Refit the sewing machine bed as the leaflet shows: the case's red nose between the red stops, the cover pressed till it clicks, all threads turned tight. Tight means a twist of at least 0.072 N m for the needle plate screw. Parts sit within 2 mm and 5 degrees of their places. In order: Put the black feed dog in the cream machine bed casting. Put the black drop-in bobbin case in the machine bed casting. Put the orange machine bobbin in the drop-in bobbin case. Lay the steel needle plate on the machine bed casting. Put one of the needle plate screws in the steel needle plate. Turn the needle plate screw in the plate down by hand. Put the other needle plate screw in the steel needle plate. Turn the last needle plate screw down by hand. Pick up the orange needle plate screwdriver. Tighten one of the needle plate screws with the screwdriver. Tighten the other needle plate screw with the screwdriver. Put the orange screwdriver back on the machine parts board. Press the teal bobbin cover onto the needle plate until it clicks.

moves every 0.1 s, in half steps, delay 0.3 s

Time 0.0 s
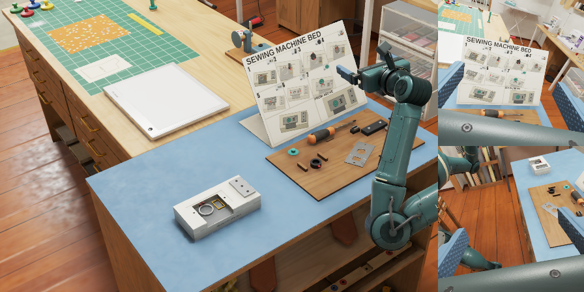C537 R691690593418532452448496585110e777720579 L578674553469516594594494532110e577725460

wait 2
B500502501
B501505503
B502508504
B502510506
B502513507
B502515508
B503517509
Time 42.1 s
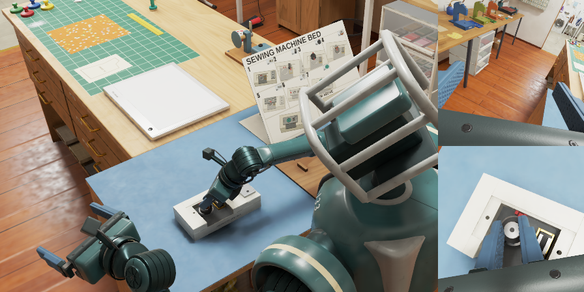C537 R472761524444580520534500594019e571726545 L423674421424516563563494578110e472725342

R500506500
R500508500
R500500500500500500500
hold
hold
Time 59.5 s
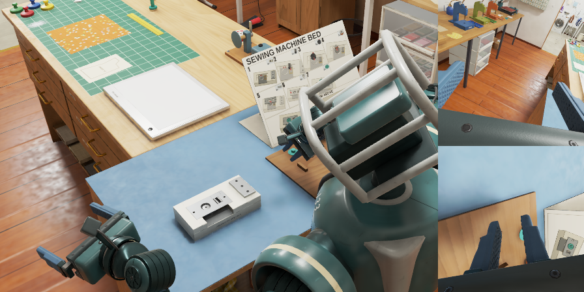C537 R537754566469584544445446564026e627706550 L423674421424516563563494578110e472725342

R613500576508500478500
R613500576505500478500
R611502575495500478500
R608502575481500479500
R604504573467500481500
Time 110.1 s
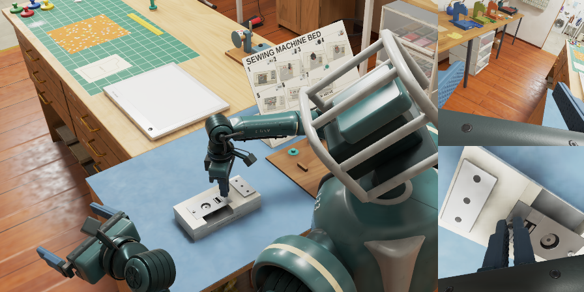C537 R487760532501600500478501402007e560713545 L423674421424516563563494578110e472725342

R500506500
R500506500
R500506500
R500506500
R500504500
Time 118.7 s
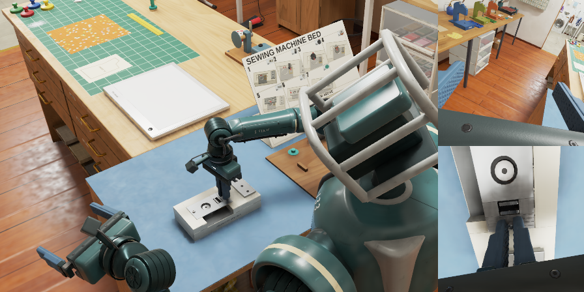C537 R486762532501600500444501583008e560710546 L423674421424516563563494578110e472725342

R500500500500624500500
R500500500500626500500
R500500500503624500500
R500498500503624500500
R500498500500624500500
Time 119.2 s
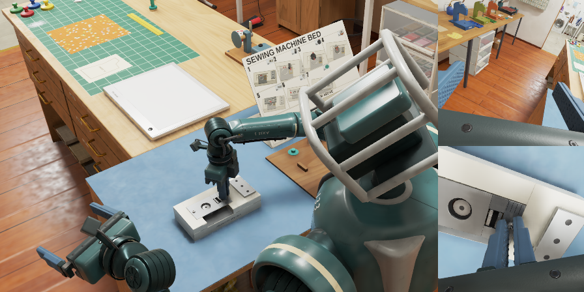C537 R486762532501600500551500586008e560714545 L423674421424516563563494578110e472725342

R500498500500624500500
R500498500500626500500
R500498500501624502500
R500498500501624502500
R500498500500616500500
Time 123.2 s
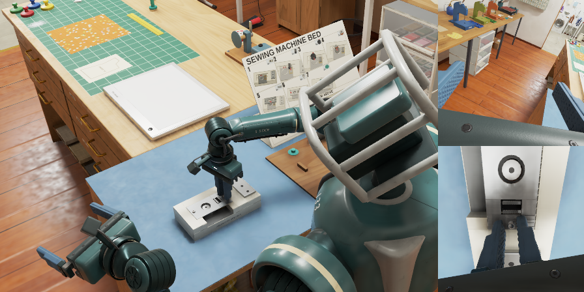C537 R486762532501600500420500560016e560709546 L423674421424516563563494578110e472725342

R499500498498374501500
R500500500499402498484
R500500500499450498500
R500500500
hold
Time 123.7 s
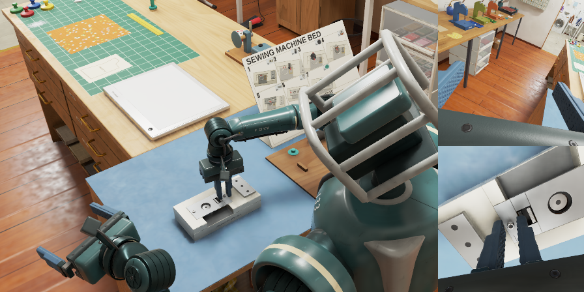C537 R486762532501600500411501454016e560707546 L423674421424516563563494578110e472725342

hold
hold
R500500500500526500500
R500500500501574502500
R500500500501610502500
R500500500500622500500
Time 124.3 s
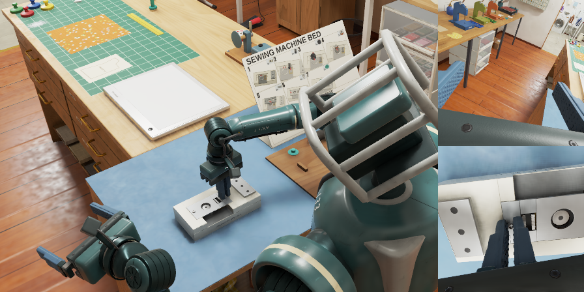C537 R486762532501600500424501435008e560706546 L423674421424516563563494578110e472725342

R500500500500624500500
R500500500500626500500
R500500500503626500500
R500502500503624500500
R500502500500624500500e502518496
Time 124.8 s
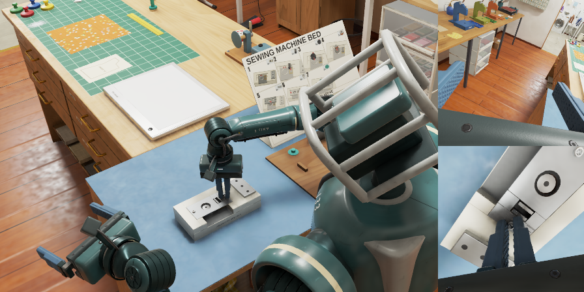C537 R486762532501600500402501519008e560708546 L423674421424516563563494578110e472725342

R500502500500624500500
R502502499500624500500
R502502499501624502500
R502502499500624500500
R502502499500624500500
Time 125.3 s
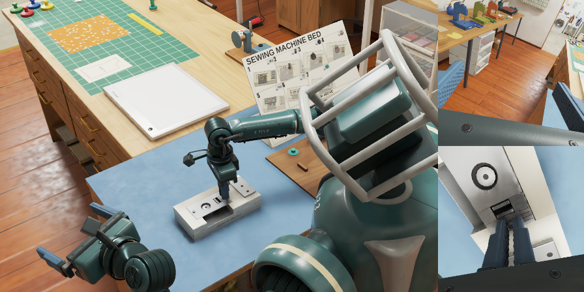C537 R486762532501600500475500597007e560711545 L423674421424516563563494578110e472725342

R502502499500624500500
R502502499502626499500
R502502499499624498500
R502502499500624500500
R502502499500624500500e497524490
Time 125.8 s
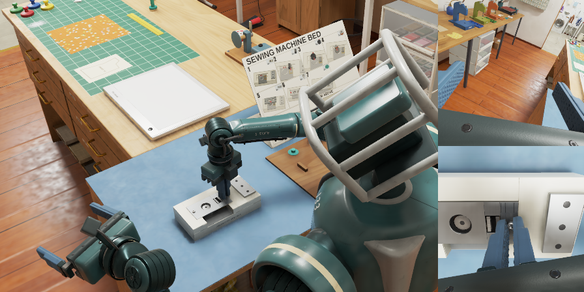C537 R486762532500600500576500565007e560714545 L423674421424516563563494578110e472725342

R500502500500624500500
R500502500500624500500
R500502500500624500500
R500502500500598500500
R500502500500550500500
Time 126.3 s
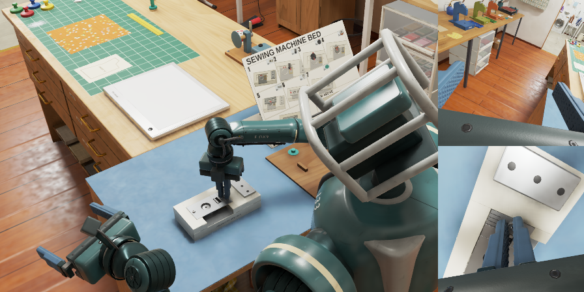C537 R486762532501600500591500459007e560719542 L423674421424516563563494578110e472725342

hold
R500502500500502500500
hold
hold
R500502500500498500510
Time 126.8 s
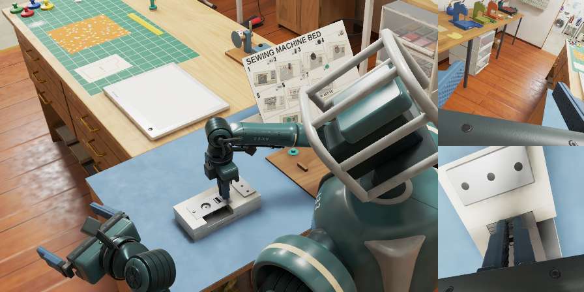C537 R486762532501600500546500411007e559722541 L423674421424516563563494578110e472725342

R500502500500498500508
hold
hold
R500498500500474500500
R500498500500426500500
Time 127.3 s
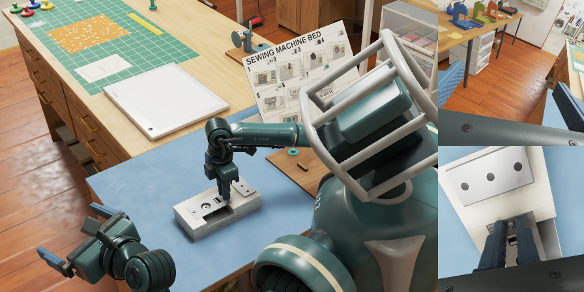C537 R486762532501600500546500411015e559722541 L423674421424516563563494578110e472725342

R500498500500390500500
R500498500499378498500
R500498500499376498500
R500500500498376501500
R500500500498374501500
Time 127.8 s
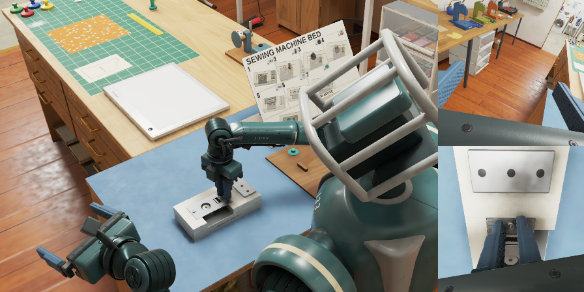C537 R486762532501600500580500440015e560720542 L423674421424516563563494578110e472725342

R500500500500376500500
R500500500500376500500
R500500500500376500500
R500500500499376498500
R500500500499374498500
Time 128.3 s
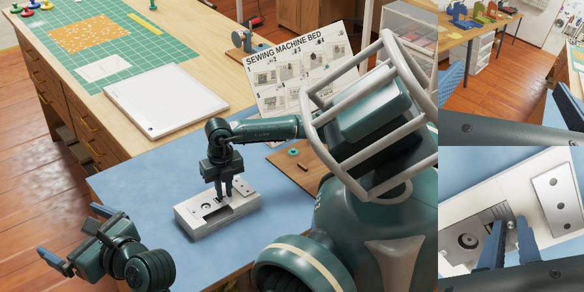C537 R486762532501600500589499546015e560715544 L423674421424516563563494578110e472725342

R499502498497376500500
R500500500498376501500
R500500500500376500500
R500500500500376500500
R500500500500374500500
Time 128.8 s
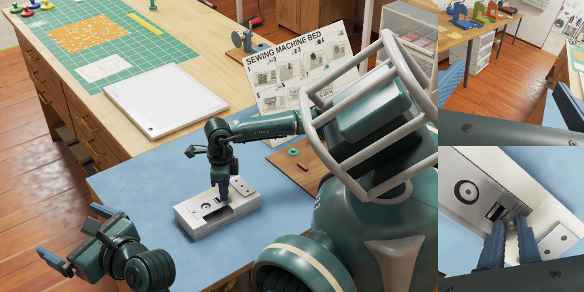C537 R486762532501600500497500600015e560711545 L423674421424516563563494578110e472725342

R500500500499374498500
R500500500499374498500
R500502500497376500500
R500502500498376501500
R500502500500376500500
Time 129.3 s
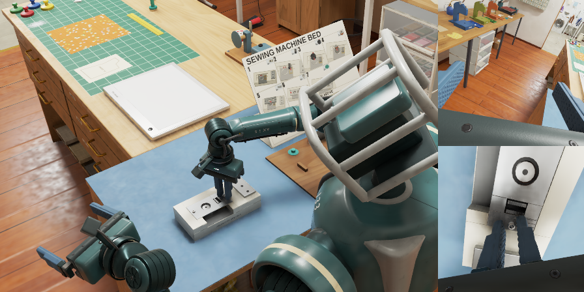C537 R487762532501600501408501540015e560708546 L423674421424516563563494578110e472725342

R500500500500404500484
R500500500499450498500
hold
hold
R500500500500528500500
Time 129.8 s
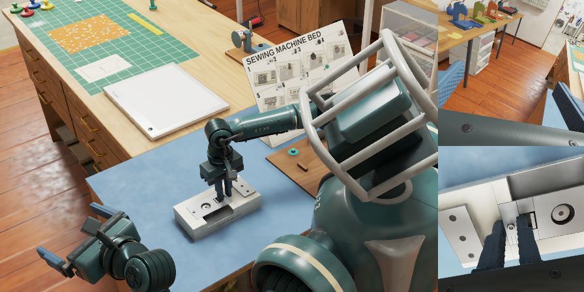C537 R486763532501600500420501440011e560706547 L423674421424516563563494578110e472725342

R500500500501574502500
R500500500501610502500e502514499
R500500500500622500500
R500500500500626500500
R500500500502624499500
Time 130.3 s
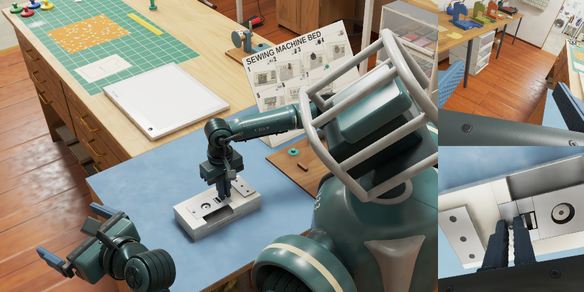C537 R486763532501600500411501455008e560706546 L423674421424516563563494578110e472725342

R501500502502624499500
R501500502500624500500
R501500502500626500500
R503500500502626499500
R503500500502624499500
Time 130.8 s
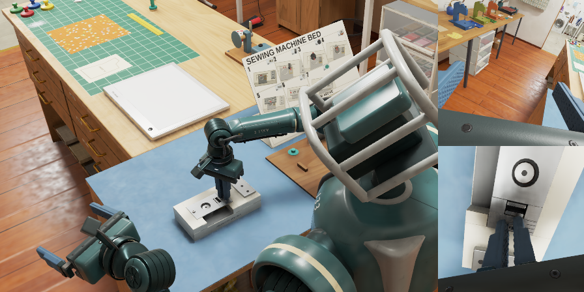C537 R486763532501600500420501560008e560709546 L423674421424516563563494578110e472725342

R503500500502624499500
R502500499502624499500
R502500499502626499500e499520493
R502500499502624499500
R502500499500624500500
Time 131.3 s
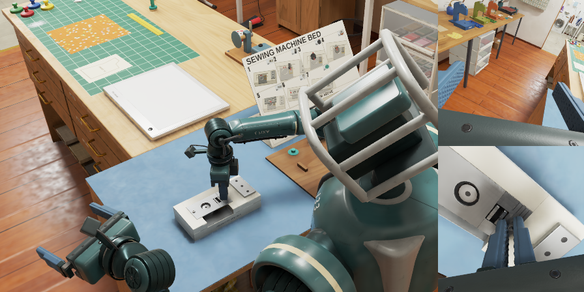C537 R486763532500600500519500598008e560712545 L423674421424516563563494578110e472725342

R502500499500624500500
R502502499500624500500
R502502499500626500500
R500502497500624500500
R500502497500624500500
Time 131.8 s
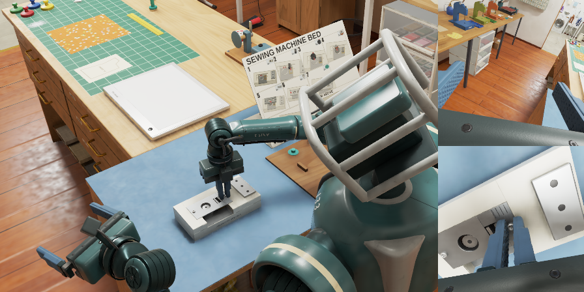C537 R486763532501600500597499525008e560716544 L423674421424516563563494578110e472725342

R499502498500624500500
R499502498500598500500
R499502498500552500500
hold
hold
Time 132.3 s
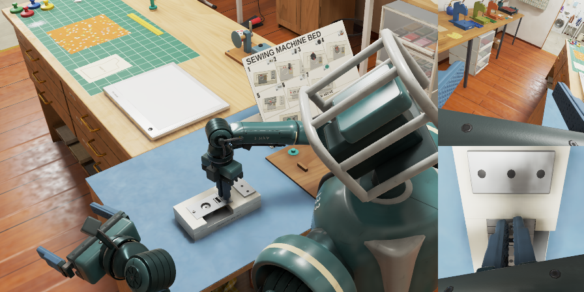C537 R486763532501600500565500424008e560721542 L423674421424516563563494578110e472725342

hold
R499502498500498500510
R499502498500498500508
hold
hold
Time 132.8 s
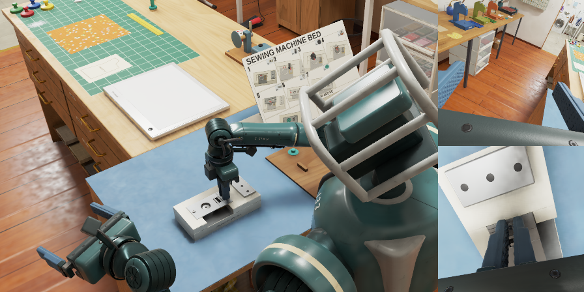C537 R487763532501600500546500411008e559722541 L423674421424516563563494578110e472725342

R501500502500474500500
R500500500500426500500
R500500500500390500500
R500500500499378498500
R501500502499374498500
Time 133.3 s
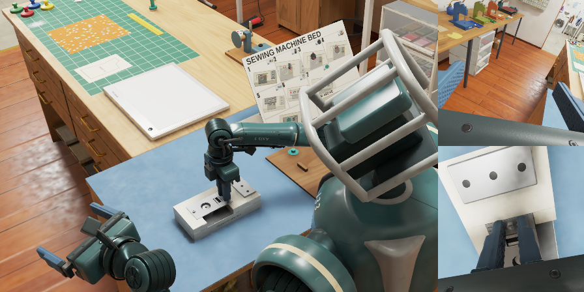C537 R486763532501600500558500418016e559721541 L423674421424516563563494578110e472725342

R500500500500374500500
R500500500498376501500
R500500500500376500500
R498500501499374498500
R500500500499376498500
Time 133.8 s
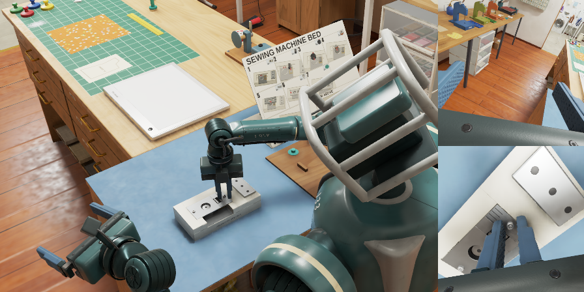C537 R486763532501600500599499514016e560716544 L423674421424516563563494578110e472725342

R500500500500376500500
R500500500498376501500
R500500500497376500500
R500500500500376500500
R500500500500374500500
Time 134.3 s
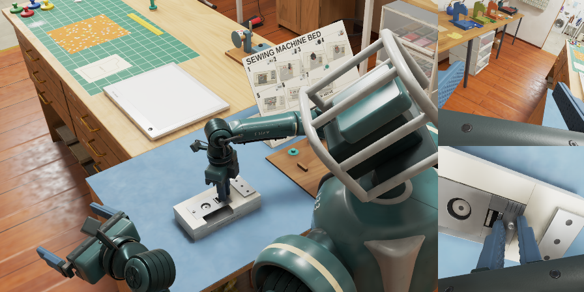C537 R486763532501600501530499595016e560712545 L423674421424516563563494578110e472725342

R500500500500376500500
R500500500499376498500
R500500500499376498500
R500502500497376500500
R500502500498374501500
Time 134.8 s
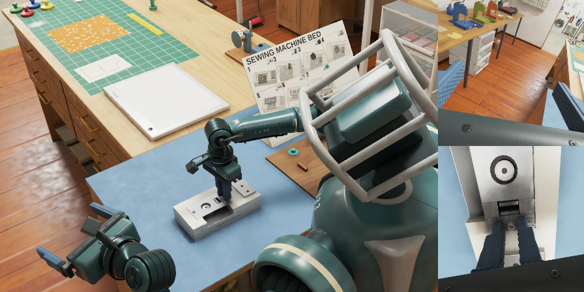C537 R486763532501600501427500569016e560709546 L423674421424516563563494578110e472725342

R500502500500376500500
R499502498500374500500
R500502497499402498484
R502502499499450498500
hold
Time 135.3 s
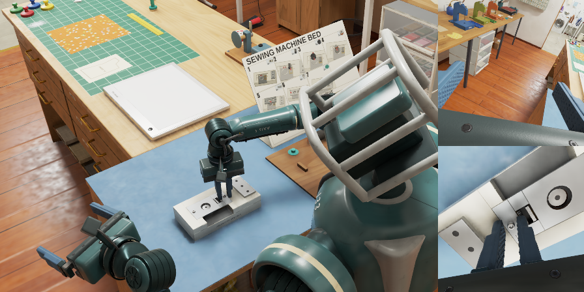C537 R486763532500600501407501464016e560706547 L423674421424516563563494578110e472725342

hold
R500502500500528500500
R500502500500576500500e502512499
R500502500500612500500
R500502500502624499500
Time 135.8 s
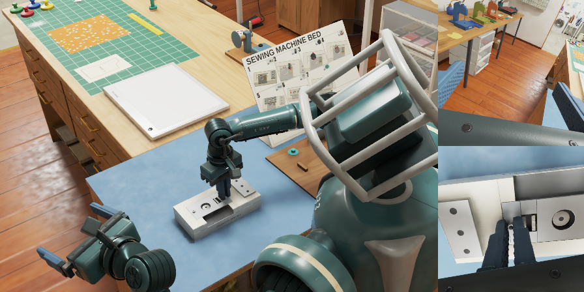C537 R486763532501600500423501436008e560705547 L423674421424516563563494578110e472725342

R500502500502626499500
R500504500500626500500
R500504500500626500500
R500504500502626499500
R500504500502626499500
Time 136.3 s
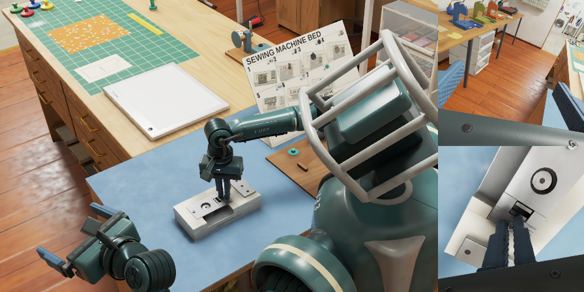C537 R486763532501600500405501530008e560708546 L423674421424516563563494578110e472725342

R502504499500628500500
R502504499500626500500
R502504499502624499500e501520494
R502504499502624499500
R502504499500626500500
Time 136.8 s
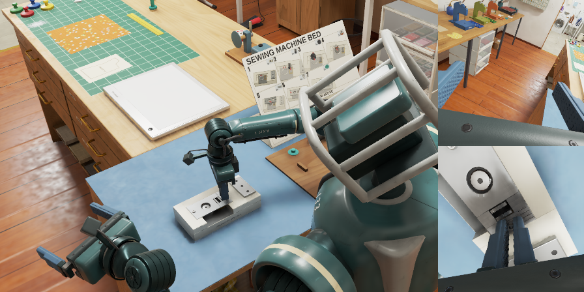C537 R486763532500600500486500599008e560710546 L423674421424516563563494578110e472725342

R502504499500626500500
R502504499500626500500
R502504499500626500500
R502504499500626500500
R502504499500624500500
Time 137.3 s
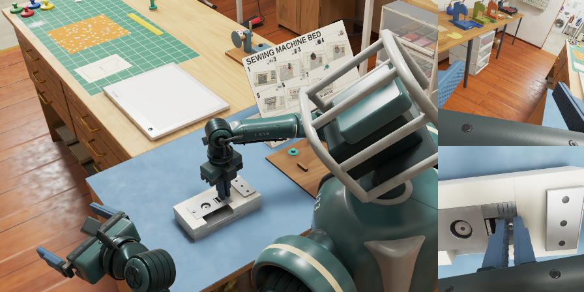C537 R486763532500600500583500556008e560714545 L423674421424516563563494578110e472725342

R502504499500624500500
R502504499500626500500
R500504500499626498500e494526487
R500504500499598498500
R500504500500550500500
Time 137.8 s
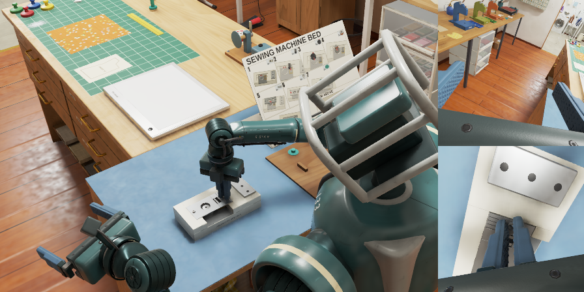C537 R486763532500600500586500450008e560718543 L423674421424516563563494578110e472725342

R500504500500516500500
hold
hold
R500500500
hold
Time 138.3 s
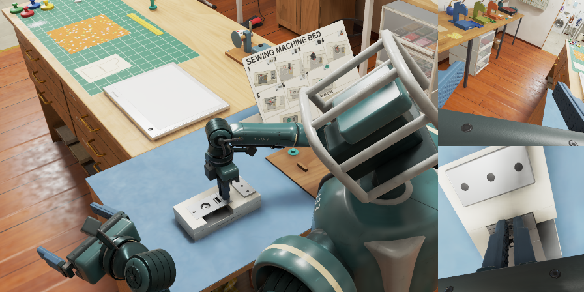C537 R486763532501600500546500411008e559722541 L423674421424516563563494578110e472725342

hold
hold
R500500500500500500510
R500500500500500500509
hold
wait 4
